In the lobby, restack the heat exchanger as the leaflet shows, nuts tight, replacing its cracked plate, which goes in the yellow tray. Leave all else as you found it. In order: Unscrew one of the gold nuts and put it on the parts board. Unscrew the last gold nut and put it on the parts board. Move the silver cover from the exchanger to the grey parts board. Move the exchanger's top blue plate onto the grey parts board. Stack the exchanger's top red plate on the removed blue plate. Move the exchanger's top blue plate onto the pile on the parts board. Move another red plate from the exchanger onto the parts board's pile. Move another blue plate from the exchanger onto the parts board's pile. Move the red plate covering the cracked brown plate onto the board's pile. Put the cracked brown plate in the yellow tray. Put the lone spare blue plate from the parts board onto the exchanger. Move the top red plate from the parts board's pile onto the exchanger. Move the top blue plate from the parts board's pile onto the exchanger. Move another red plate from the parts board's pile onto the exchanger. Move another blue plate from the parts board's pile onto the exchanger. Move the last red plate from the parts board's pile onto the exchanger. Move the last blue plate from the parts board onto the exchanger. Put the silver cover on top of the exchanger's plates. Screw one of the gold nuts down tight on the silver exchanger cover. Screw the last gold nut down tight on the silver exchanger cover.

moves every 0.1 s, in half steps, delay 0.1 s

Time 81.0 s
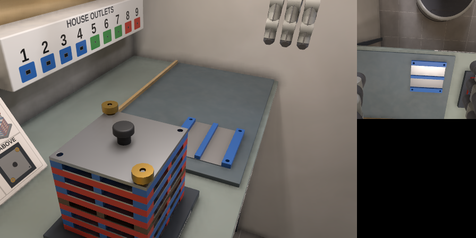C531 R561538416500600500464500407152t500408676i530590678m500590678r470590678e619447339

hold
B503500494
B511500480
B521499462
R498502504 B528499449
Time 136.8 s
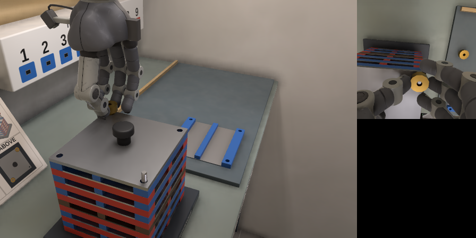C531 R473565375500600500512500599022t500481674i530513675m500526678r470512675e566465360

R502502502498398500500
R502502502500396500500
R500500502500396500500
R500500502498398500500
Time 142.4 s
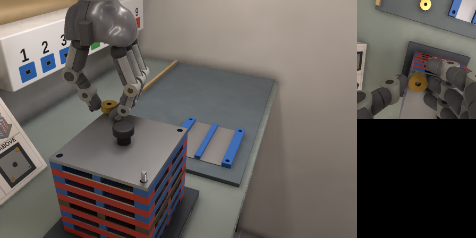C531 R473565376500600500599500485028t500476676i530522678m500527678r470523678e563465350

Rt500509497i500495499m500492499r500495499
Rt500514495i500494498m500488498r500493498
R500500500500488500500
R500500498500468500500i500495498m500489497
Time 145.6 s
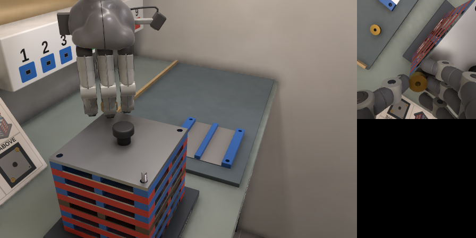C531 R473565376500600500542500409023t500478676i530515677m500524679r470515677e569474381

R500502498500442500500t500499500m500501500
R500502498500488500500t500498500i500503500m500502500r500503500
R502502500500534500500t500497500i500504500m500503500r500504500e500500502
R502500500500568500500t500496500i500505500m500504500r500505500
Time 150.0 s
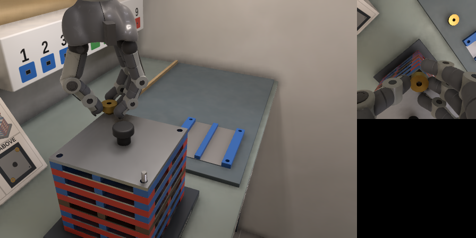C531 R472565375500600500578500562023t500480675i530514675m500526678r470513675e564465355

R504498500500398500500m500487497r500499500
R504500500500396500500
R502500502498398500500
R502500502498398500500t500509497i500501501m500489497r500501501
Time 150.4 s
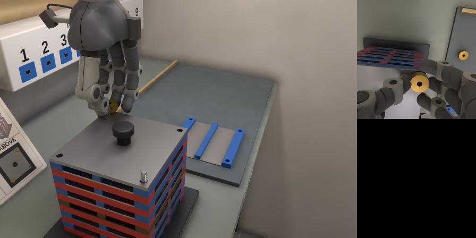C531 R473565375500600501520499598023t500481675i530514675m500526679r470512675e566465358

R502500502498398500500t500508497
R500500502500396500500t500507498i500502501m500490498r500502501e508506527
R500500502500396500500t500506498m500491498
R500500502498398500500t500505499i500502501r500502501
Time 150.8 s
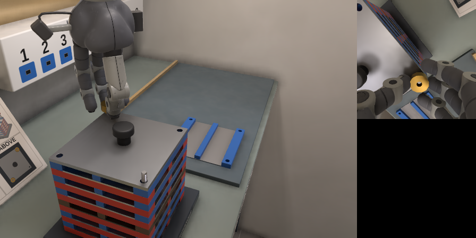C531 R474565375500600501436500577023t500480676i530515676m500526679r470514676e567466365

R498500502498398500500t500504499i500502501m500492498r500502501
R498500502498398500500t500503499i500502501m500493498r500502501
R498500500500396500500i500502500r500502500
R498500500500398500500t500502499i500502500m500494498r500502500e504512524
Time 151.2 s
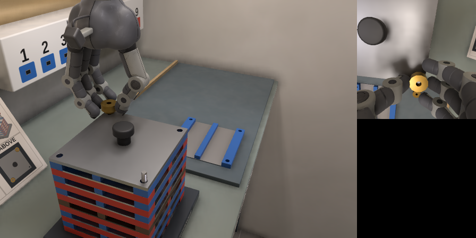C531 R474565376500600500402500519024t500479676i530517677m500526679r470515677e568467368

R500502500500400500500i500502500r500502500
R498502500498402500500t500504498i500501500r500501500
R498500500498402498500t500507497i500498499m500492498r500499499
R498500500500402498500t500512496i500496499m500490498r500496499
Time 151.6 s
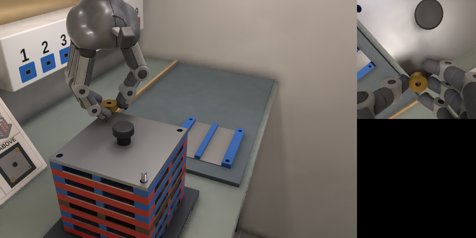C531 R474565376500600500422500437024t500478676i530518677m500525678r470517677e569470374

R498500498500402500500t500514495i500495499m500489497r500495499
R498500498500402500500t500514495i500496499r500496499e502512524
R498500498500402500500
R498500496500402500500t500510496i500501500m500490497r500501500
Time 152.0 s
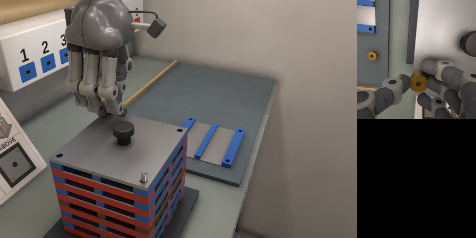C531 R473565377500600500487500401023t500480676i530514676m500526679r470512676e569472379

R498500496500402500500t500508498m500491498
R498500496500406500500t500506498m500493498
R500500496500420498500t500502499i500499500m500497499r500499500
R500502496500440498500t500500499i500499500m500501500r500499500
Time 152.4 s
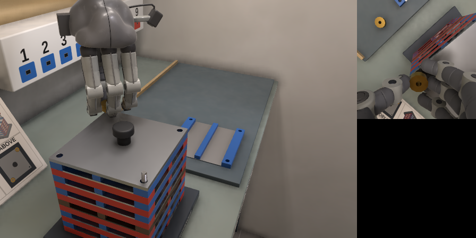C531 R473564377499600500548500412023t500479676i530515676m500526679r470514676e570474381

R500502496500486500500t500499500i500501500m500502500r500501500
R502500498500534500500t500498500i500503500m500504500r500504500e502500500
R502500498500568500500t500497500i500505500m500505500r500505500
R504502500500588500500t500491500i500512501m500507500r500513501
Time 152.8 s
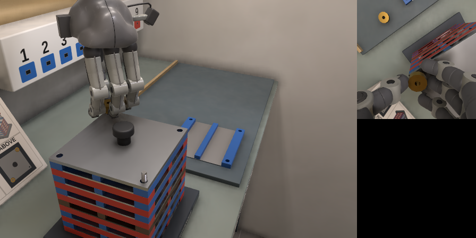C531 R473565376500600500539500408030t500475676i530517676m500529679r470516676e569474381

R504500500500596500500t500490499i500512501m500503499r500513501
R502498500500598500500t500491499i500510501m500499499r500511501
R502498500500598500500t500497500i500505501r500506501
R502500500500598500500e501490486
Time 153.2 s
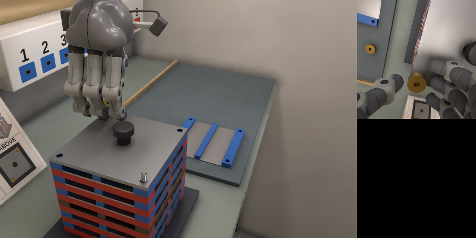C531 R473565376500600500466500406041t500466675i530529677m500531678r470529677e569471377

R502500498500598500500i500501501
R502500500500598500500t500501500
R500498498500598500500i500501500
R502498498500598500500e499492484
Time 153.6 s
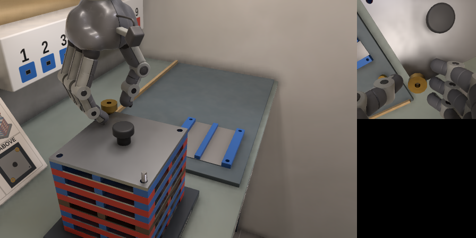C531 R474565376500600500415500447040t500467676i530530678m500530678r470529678e569470374

R502500498500598500500
R500500500500598500500
R498498498502598500500
R498500498502600500500
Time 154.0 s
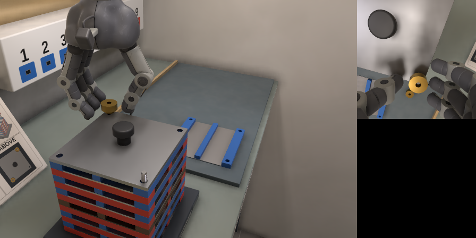C531 R474565375500600500405500530040t500467676i530530678m500530678r470529678e568467368

R500500498500602500500
R500498498500602502500e497494486
R498498498500602502500
R498500500500602500500
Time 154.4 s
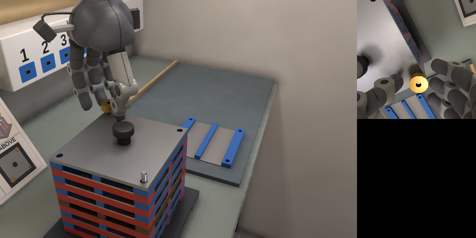C531 R474564375500600500445500584040t500467676i530530678m500530678r470529678e567466365

R498500500500602500500
R498500500500602500500
R500500500500602500500
R498500500500602500500
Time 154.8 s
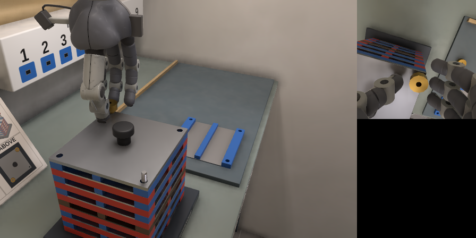C531 R473565375500600500521500598040t500467676i530530678m500530678r470529678e566465360

R498500500502602500500e495498484
R498500502502602500500
R500500504500604500500
R500500502500602500500
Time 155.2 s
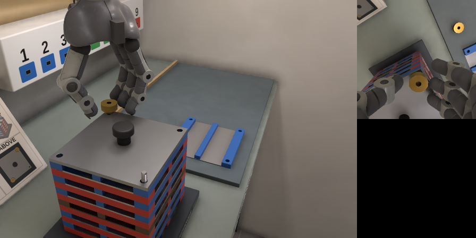C531 R473565375500600500590500544040t500467676i530530678m500530678r470529678e564465354

R500500500500594500500t500507500i500494500m500494500r500494500
R500500502500576500500t500502500i500499500m500500501r500501500
R500500502500552500500t500505499i500498500m500498500r500498500
R500500502500524500500t500505500i500495500m500495500r500496500
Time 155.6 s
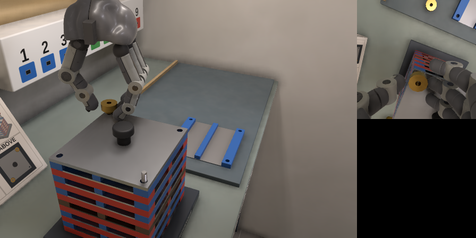C531 R472565376500600500599500487034t500471676i530528678m500528678r470528678e563465351

Ri500495500r500496500
Ri500495500m500495500r500496500
Rt500504500i500495500m500500499r500496500
Rt500504500m500501499r500496500
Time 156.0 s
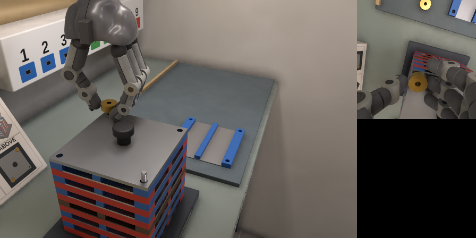C531 R473565376500600500599500485027t500476676i530522678m500525679r470523678e563465351

Rt500501500i500501500m500498499r500499500
Rt500504498i500499499m500495499r500499499
R500500498500484500500t500509496i500496498m500491498r500497498
R500500498500462500500t500513495i500493498m500490498r500495498
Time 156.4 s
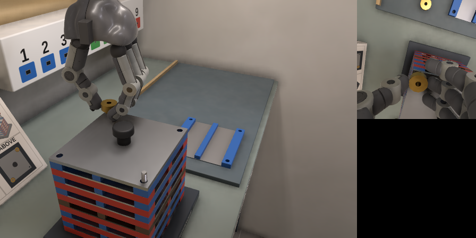C531 R472565376500600500599500490024t500478675i530520677m500525678r470520677e563465351

R500498498500438500500
R502498498500414500500m500490497
R502498498500400500500m500488497r500498500e510500525
R504498500500398500500i500499500r500498500
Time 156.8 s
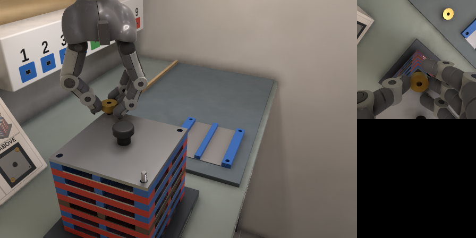C531 R472565375500600500587500549023t500480675i530515676m500526678r470517676e564465354

R504500500500398500500i500499500
R502500500500398500500m500487497
R502498500498396500500t500511496i500499500r500499500
R502500500498396500500
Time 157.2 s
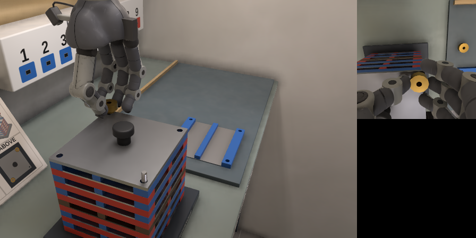C531 R473565375501600500536500593023t500480675i530514676m500526679r470515676e565465358

R502500502500398502500e510502527
R502500502500398502500
R500500502498398500500
R500500502498396498500
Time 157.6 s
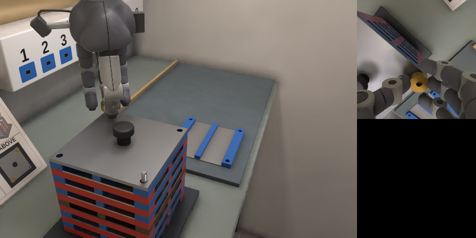C531 R474565375500600500450500586023t500480675i530513676m500526679r470515676e567466364

R500500502498396500500
R500500500498398500500
R498500500500398500500e504510526
R498500500500398500500
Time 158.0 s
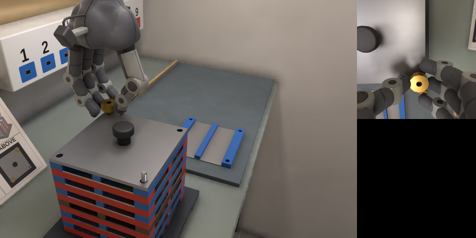C531 R474564376500600501403500524023t500480675i530513676m500525679r470515676e568467369

R498500500498398500500
R498500500498400498500
R498500500500402498500
R498502498500402500500i500499500m500485496r500499500
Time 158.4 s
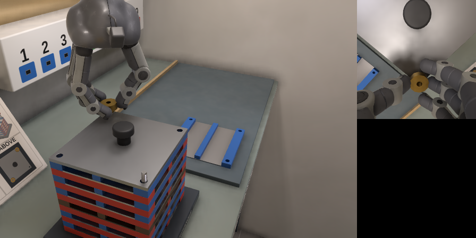C531 R474564376500600500414500450022t500480675i530513676m500526679r470515676e569469373

R498502498500402500500
R498502498500402500500e500516524
R498502498500402498500
R498502498498402498500
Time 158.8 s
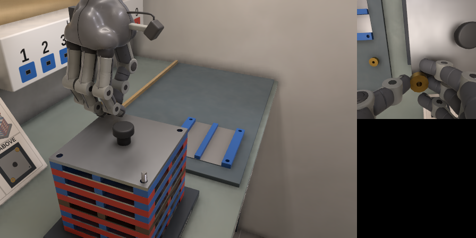C531 R473564377500600501463500407022t500480675i530513676m500526679r470514676e570471377

R498502496498402500500t500509497m500486495
R498502496500404500500
R500502496500408500500i500501500r500501500
R500502496500424498500
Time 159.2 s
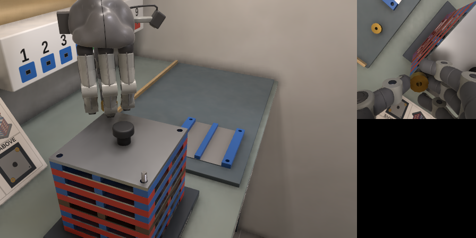C531 R473564376500600500536500407022t500480675i530513676m500525679r470514676e569474380

R500502498500444498500m500487496e499512514
R500502498500470500500
hold
Rt500511497i500499500m500486496r500499500
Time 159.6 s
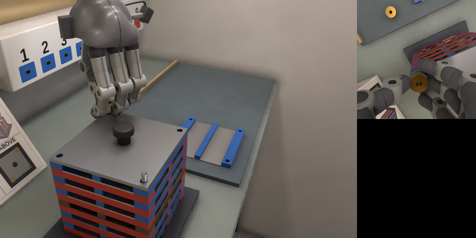C531 R473564376500600500566500425022t500480675i530513676m500525679r470514676e569476383

hold
R502500498
R502494498
R502486498t500509497i500501500m500488496r500501500
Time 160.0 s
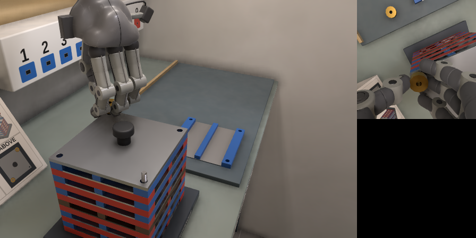C531 R473564376500600500566500425022t500480676i530513676m500525679r470514676e570475383

R502474498t500506498i500502501m500489497r500502501
R500468498t500504499i500503501m500490497r500503501
R500472498t500503499i500503501r500503501
R500480500t500502499i500503501m500491497r500503501
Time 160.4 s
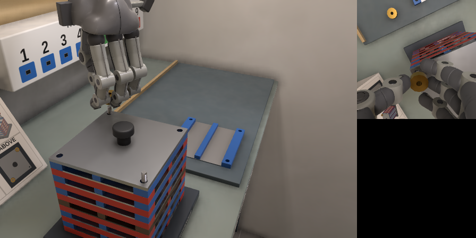C531 R473558376500600500566500425023t500479676i530515677m500526679r470516677e570474381

hold
R500496500m500491497
Rt500507498i500499500m500490497r500499500
Rt500510497i500498499m500489497r500498499
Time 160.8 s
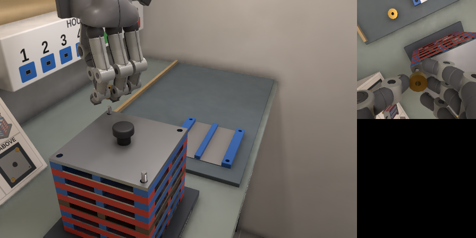C531 R473557376500600500566500425024t500478676i530516677m500525678r470518677e570473381

R500498500t500511496i500497499r500497499
R502488504500502500500i500498499r500498499
R505480516500508500500t500508497r500499500
R510478541500524500500t500506498
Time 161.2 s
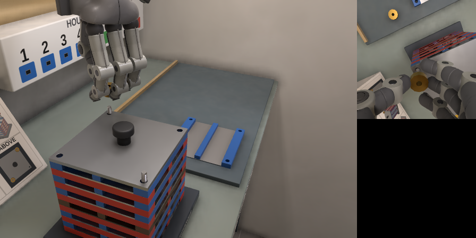C531 R473555377500600500565500424023t500480675i530514676m500526679r470515676e571473380

R515484563500538500500i500501501m500489497r500501501
R519494586500550500500t500505499
R522506598500558500500t500504499
R524522596500558500500i500501500m500490497r500501500
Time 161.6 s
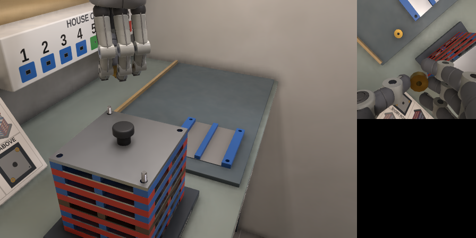C531 R477553395500600500532500405023t500479676i530515677m500525679r470516677e574472383

R522540592500554500500t500503499i500501500m500491497e509522533
R519560578500546500500t500502499i500502500m500492498r500502500e505528537
R516576568500538500500m500493498e501530534
R513586553502532500500t500503499m500493498e497532532
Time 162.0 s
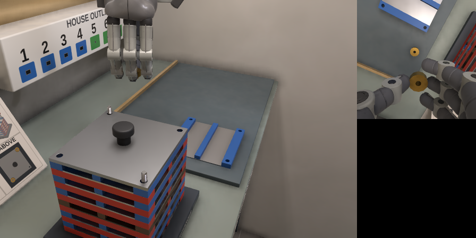C531 R481564411500600500499500400024t500478676i530516677m500525679r470517677e575476389

R512592547502528500500t500507498i500499500m500491498r500499500
R510592545500528500500t500510496i500497499m500490497r500498499
R510592545500528500500t500511496m500489497r500497499
R510590543502526502500t500509497
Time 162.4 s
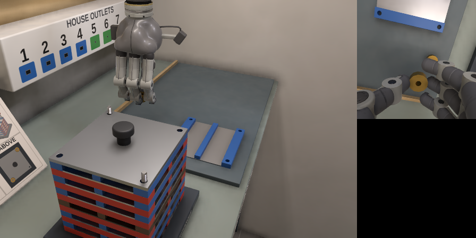C531 R483587424501600499474500404023t500479676i530515677m500525679r470516677e573487397

R509586539502522502500t500507498r500499500
R508574527502516500500m500489497
R505560516500510500500t500506499i500501501r500501501
R501538506t500505499m500490497
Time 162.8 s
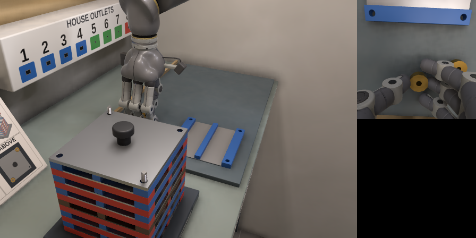C531 R485602430501600500462500408023t500479676i530514676m500525679r470516677e571494401

R500522502502500502500t500503499i500501500m500493498r500501500
Rt500501499i500499499m500498499r500499499
Rt500500499i500500499m500501500r500500499
Rt500498500i500502500m500503501r500502500
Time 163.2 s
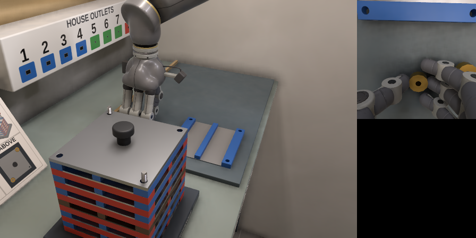C531 R485606430500600500461500408025t500478676i530515676m500526679r470516676e570497402

Rt500497499i500504500m500504500r500504500
Rt500495499i500506500m500505500r500506500
Rt500487500i500515501m500513500r500514501
Rt500489500i500514501m500514499r500513501
Ri500511501m500513499r500510501
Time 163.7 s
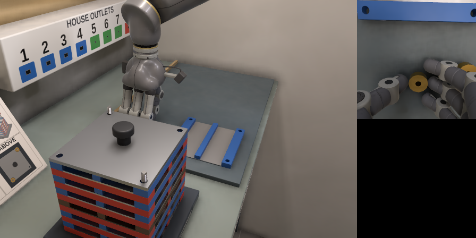C531 R485606431500600500461500408038t500470676i530525677m500532678r470525677e570497402

Ri500506501m500509499r500505501
Rm500504500
Rm500498500
hold
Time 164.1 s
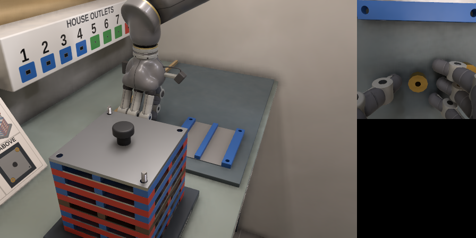C531 R485606430500600500461500408054t500465676i530533678m500542678r470532678e570497402

Rm500496500r500501500
Rm500496500
R500498500m500496500
R500488500m500496500
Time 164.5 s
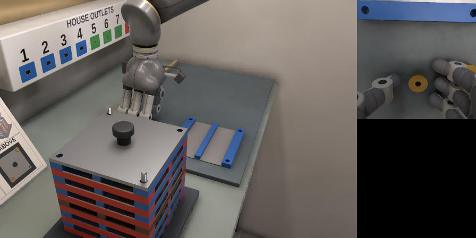C531 R485606430500600500461500408050t500465676i530533678m500537678r470533678e570497402

R500474496t500497500i500504500m500499500r500504500e508490501
R501456490
R501440484i500503500r500503500
R501424470
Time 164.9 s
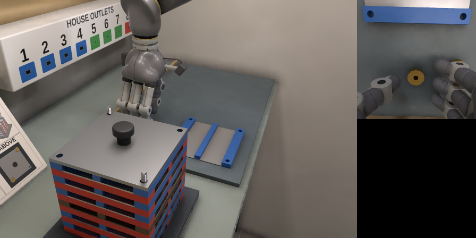C531 R485597429500600501461500408050t500462676i530536678m500536678r470536678e573492401

R501414460
R500410456
R500412456
R500414454
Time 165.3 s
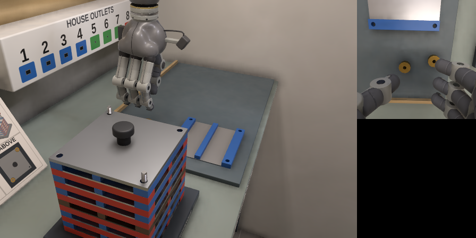C531 R485578419499600501461500408051t500462676i530536678m500536678r470536678e576480393

R500414452
R501418446498498498500e515464469
R502426436
R501446424
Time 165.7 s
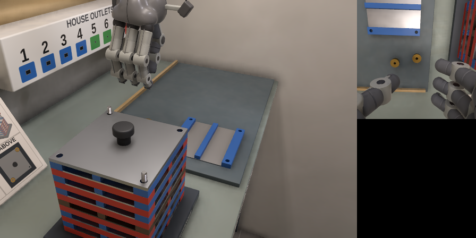C531 R485560407500600500462500408051t500462676i530536678m500536678r470536678e580471386

R500462412500498500500
R500480406
R501492402
R501498402498498500500
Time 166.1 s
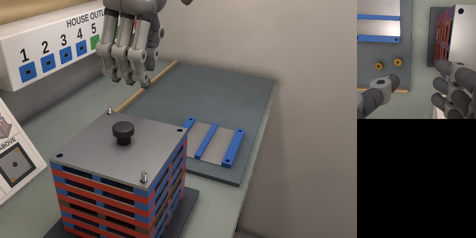C531 R486554389500600501462501407051t500462676i530536678m500536678r470536678e582465379

R501500402
R502500402e498488474
R502498406e496490476
R501500416500498500500e494492477
